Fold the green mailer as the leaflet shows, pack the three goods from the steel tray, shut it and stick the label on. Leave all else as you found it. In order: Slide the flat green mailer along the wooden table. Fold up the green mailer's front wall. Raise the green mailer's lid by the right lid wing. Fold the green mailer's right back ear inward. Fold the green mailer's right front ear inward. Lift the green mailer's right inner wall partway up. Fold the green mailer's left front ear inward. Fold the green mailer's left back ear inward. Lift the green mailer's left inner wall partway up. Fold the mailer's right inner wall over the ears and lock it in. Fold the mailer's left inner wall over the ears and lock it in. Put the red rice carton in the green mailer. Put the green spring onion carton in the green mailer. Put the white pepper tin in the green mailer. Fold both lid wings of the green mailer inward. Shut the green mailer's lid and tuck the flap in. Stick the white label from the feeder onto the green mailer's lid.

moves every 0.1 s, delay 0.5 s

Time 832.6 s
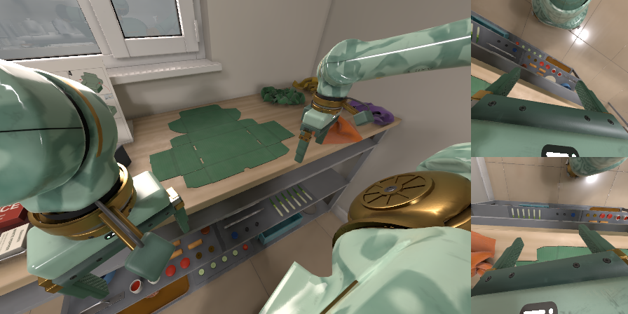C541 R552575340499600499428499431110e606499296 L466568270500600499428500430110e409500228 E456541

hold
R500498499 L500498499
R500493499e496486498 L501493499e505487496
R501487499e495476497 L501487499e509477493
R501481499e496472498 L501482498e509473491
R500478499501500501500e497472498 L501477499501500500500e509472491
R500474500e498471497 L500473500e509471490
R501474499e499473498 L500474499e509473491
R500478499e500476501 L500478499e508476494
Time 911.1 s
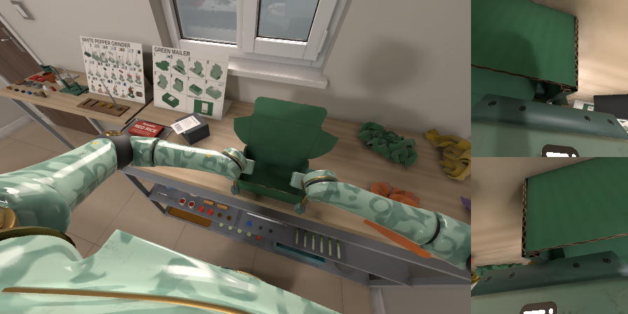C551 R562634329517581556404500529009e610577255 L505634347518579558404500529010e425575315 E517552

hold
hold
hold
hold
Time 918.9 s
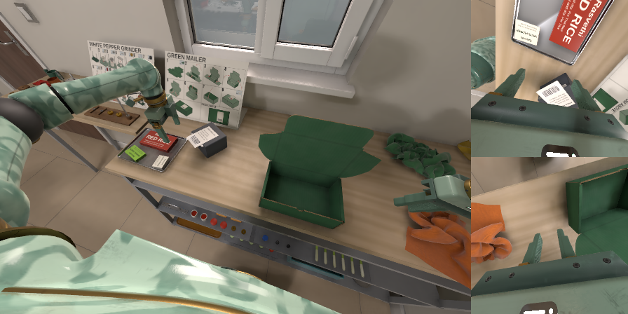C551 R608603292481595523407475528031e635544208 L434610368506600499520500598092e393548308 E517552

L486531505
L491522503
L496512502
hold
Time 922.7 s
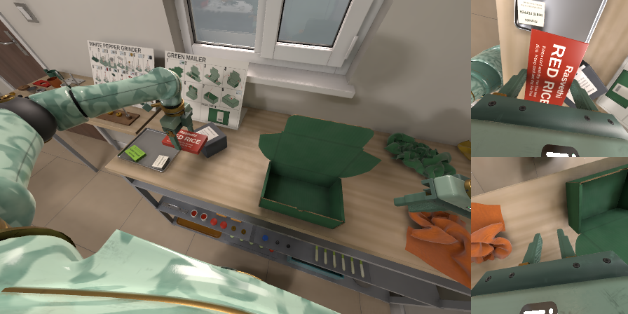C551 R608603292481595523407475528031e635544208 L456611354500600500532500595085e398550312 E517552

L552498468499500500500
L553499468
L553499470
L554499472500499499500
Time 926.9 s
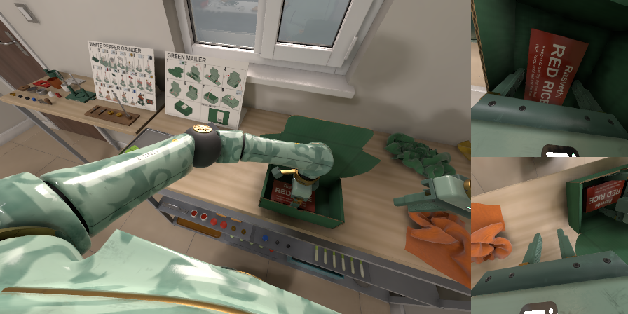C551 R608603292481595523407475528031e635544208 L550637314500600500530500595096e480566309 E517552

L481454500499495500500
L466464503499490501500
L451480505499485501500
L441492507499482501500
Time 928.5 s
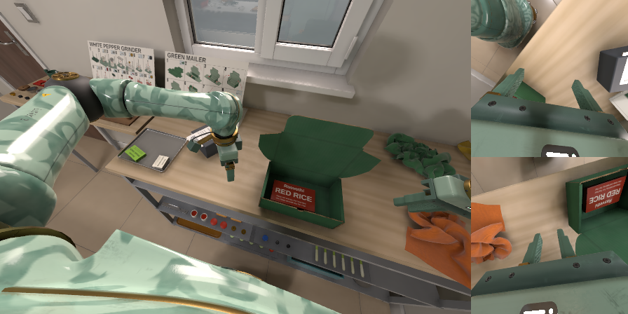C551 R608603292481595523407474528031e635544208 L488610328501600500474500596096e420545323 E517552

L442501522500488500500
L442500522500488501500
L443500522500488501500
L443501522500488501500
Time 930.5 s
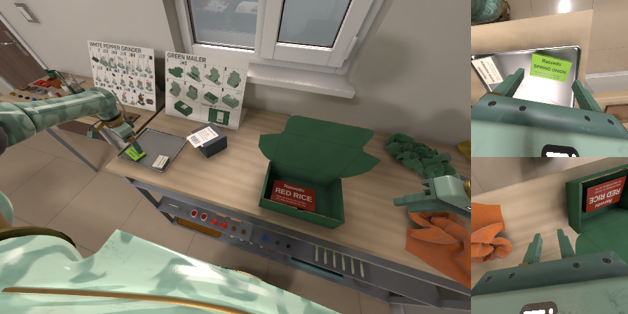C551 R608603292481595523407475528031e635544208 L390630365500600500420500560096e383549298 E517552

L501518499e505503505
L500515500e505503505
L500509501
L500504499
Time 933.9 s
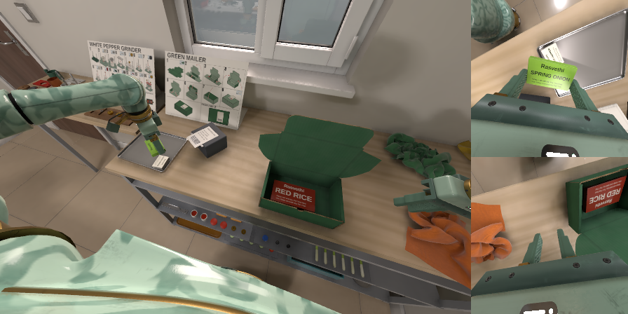C551 R608603292481595523407475528031e635544208 L432613350499600500447499585083e384543301 E517552

L558499478500515499500
L558500478499515499500
L558500478499516499500
L557499478500516499500
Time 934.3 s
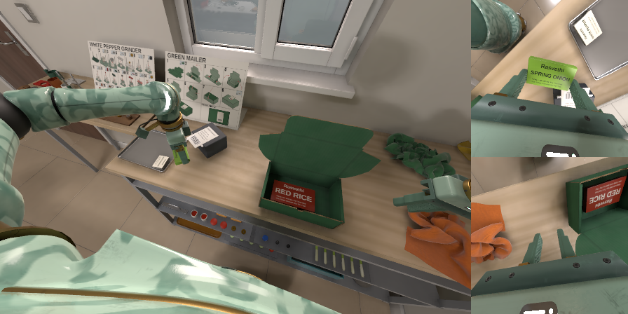C551 R608604292481595523407475528031e635544208 L455613342500600500466500594083e393545308 E517552

L557499478500516500500
L558499478500515500500
L559499479500515499500
L558500481501512499500
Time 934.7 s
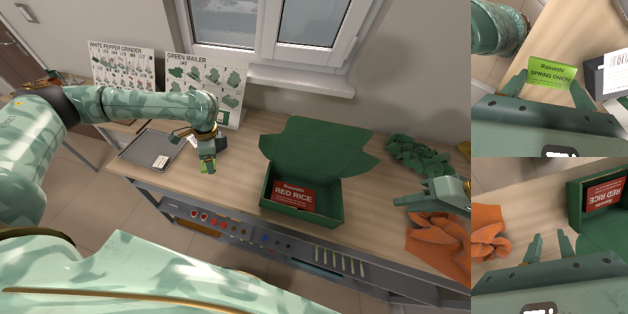C551 R608604292481595523407475528031e635544208 L480613333500600500489500599083e411547319 E517552

L558500482501510499500
L559500485500507499500
L560501487500504499500
L560502488
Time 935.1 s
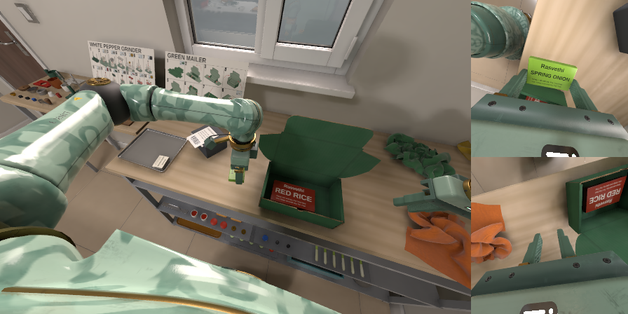C551 R608604292481595523407475528031e635544208 L506613323499600499513501599083e435549325 E517552

L558504489
L548512492
L535522495
L518531498
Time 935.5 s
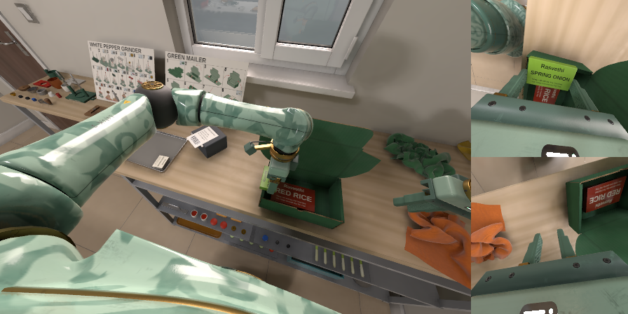C551 R608604292481595523407475528031e635544208 L531613316499600499529501596083e461550323 E517552

L505535500
L499529501
L498520502500500499500
L499514501
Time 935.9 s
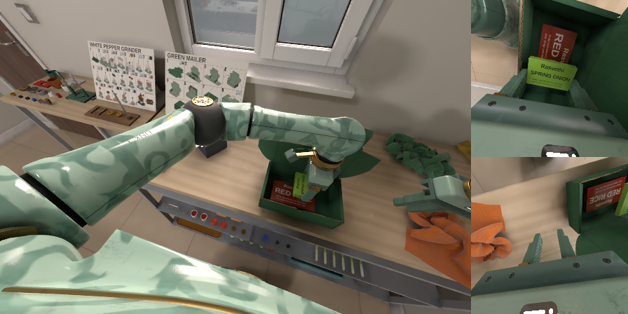C551 R608604292481595523407475528031e635544208 L556616311498600499531501595083e485552311 E517552

L499511501
hold
L499501500
hold
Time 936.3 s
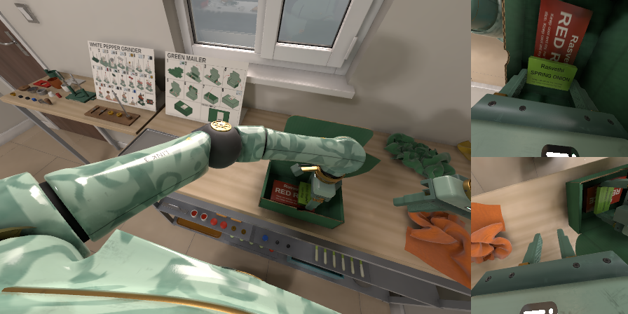C551 R608604292481595523407475528031e635544208 L561629310499600500530500595083e491560304 E517552

hold
L499500500500500500511
hold
hold
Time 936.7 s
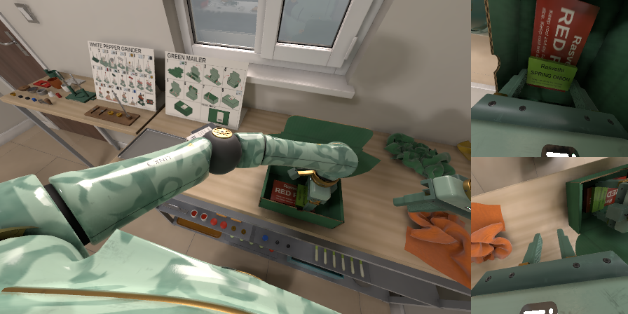C551 R608604292481595523407475528031e635544208 L561634311500600500531500595083e491563303 E517552

hold
L500495500
L500485500
L500471499
L499458499
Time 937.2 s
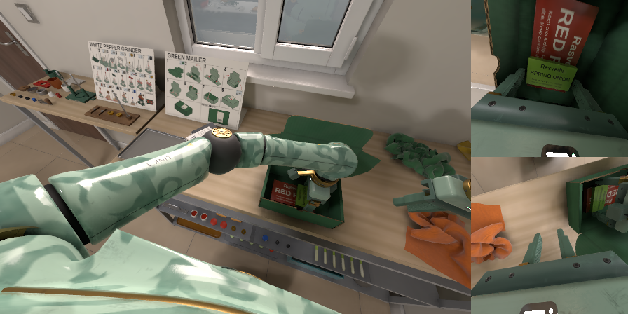C551 R608604292481595523407475528031e635544208 L561634311500600500531500595094e491563303 E517552

L488457501500499500495
L470464504
L454476507499500500493
L444488509499499501500
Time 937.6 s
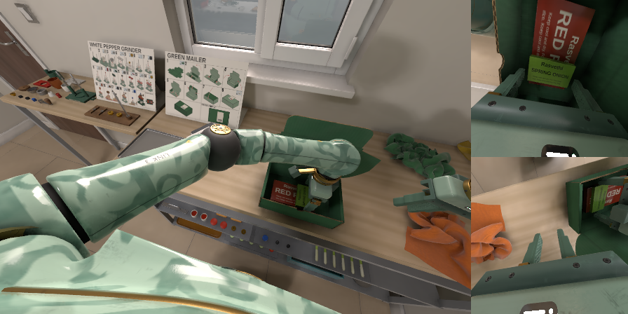C551 R608604292481595523407475528031e635544208 L561630311500600500531500595094e490561304 E517552

L439495510499499501494
L438497510
L438497511500499501496
L439498513
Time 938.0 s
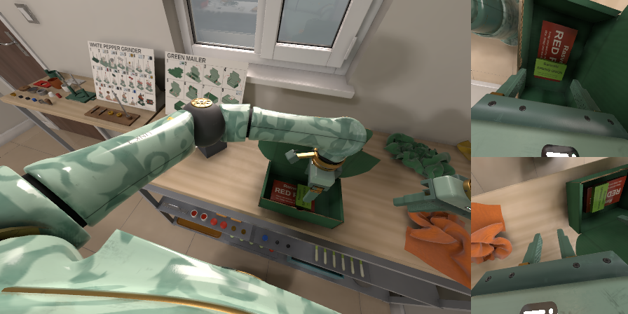C551 R608604292481595523408474528031e635544208 L549612312501600500530499595082e477551316 E517552

L439499516499499501500
L440501518499499501500
L441502520
L441502521500499502500
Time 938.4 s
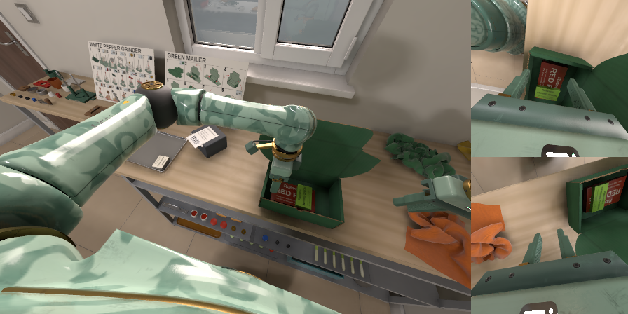C551 R608604292481595523407474528031e635544208 L527611316501600500529500596072e458550323 E517552

L441502521500498501500
L441502521
L441502521500499501500
L441501521
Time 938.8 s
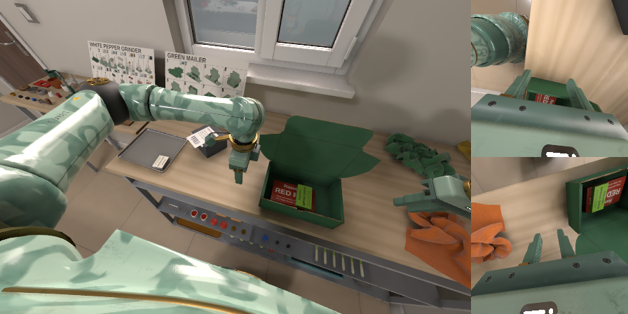C551 R608604292481595523407474528031e635544208 L501610323501600500528500596072e432549325 E517552

L442502520500499501500
L442502521
L442502521500499501500
L442501521500498501500
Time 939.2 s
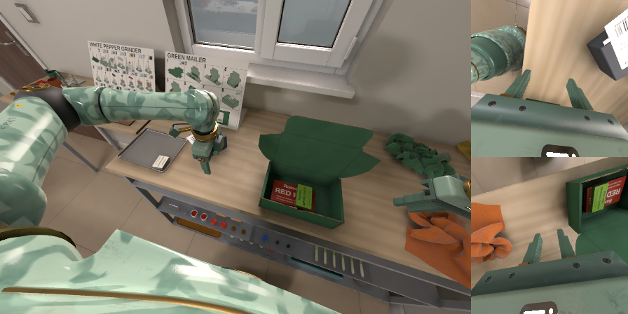C551 R608604292481595523407474528031e635544208 L475611332501600500526500597072e408548318 E517552

L446506519
L454515516
L464524513
L473532509
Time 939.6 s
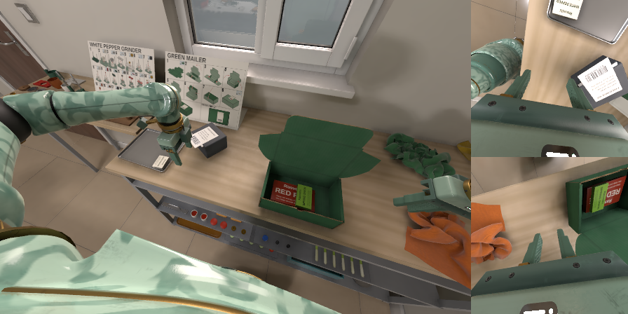C551 R608604292481595523407474528031e635544208 L450612341500600500525500597072e390546306 E517552

L482533506
L489527503
L494518502
hold
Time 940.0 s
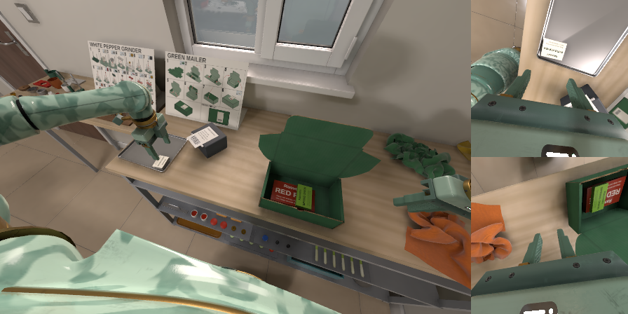C551 R608604292481595523407475528031e635544208 L427618349500600499523501597072e381546297 E517552

hold
L500499499
hold
hold
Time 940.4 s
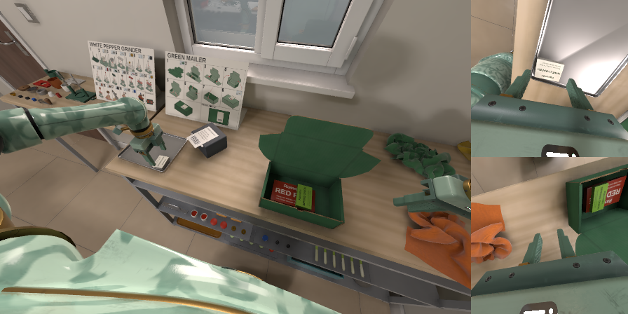C551 R608604292481595523407475528031e635544208 L421629351500600499523501597072e381549296 E517552

L501507499
L501514499
L501516499
L501514499
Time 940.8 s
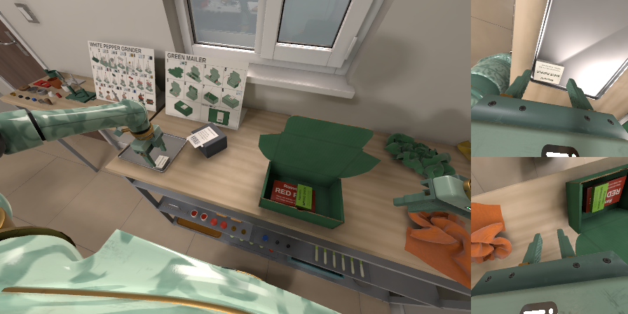C551 R608604292481595523407475528031e635544208 L420630351500600500523500597072e382550296 E517552

L500509499
L500503500
L500502500500500500497
hold
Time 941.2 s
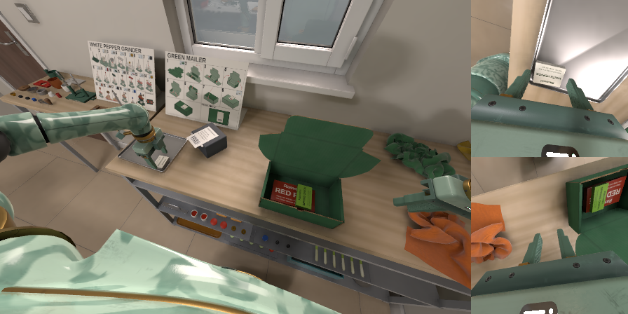C551 R608604292481595523407475528031e635544208 L421634351500600500523500597072e382551297 E517552

hold
L500502500501500499482
hold
L500502500500500500500
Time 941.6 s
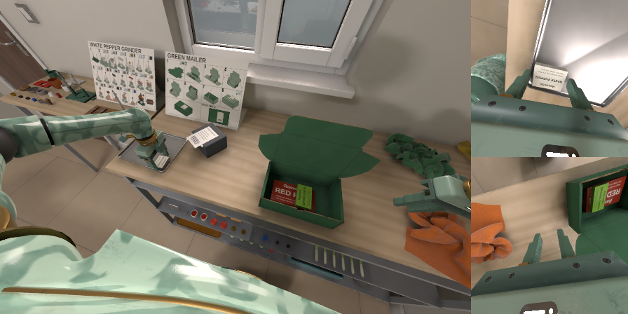C551 R608604292481595523407475528031e635544208 L421637351500600499523501597070e383553298 E517552

hold
hold
L500502500501500500490
hold
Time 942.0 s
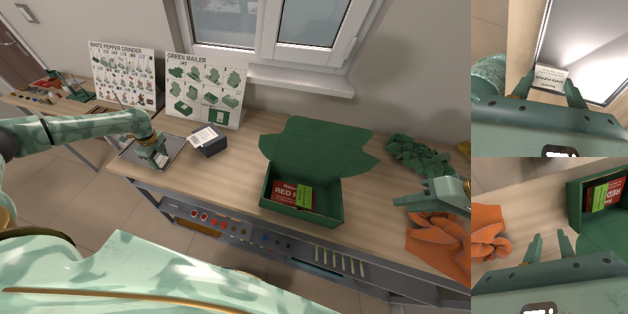C551 R608604292481595523407475528031e635544208 L421637351500600500523500597059e383553298 E517552

hold
L500492500
L500480500
L502466499
L508457497
L520454493
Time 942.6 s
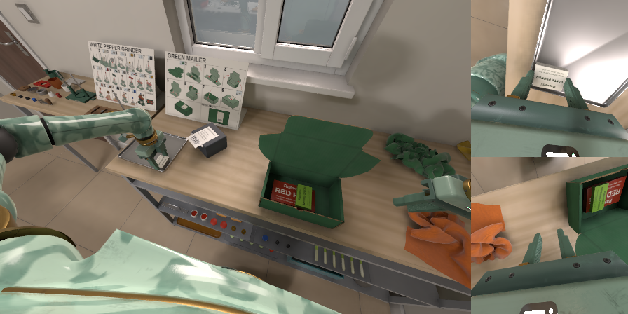C551 R608604292481595523407475528031e635544208 L421637351499600499523501597059e383553298 E517552

L532458489499501500500
L545474485e510493514
L555490482499502500500
L559497480
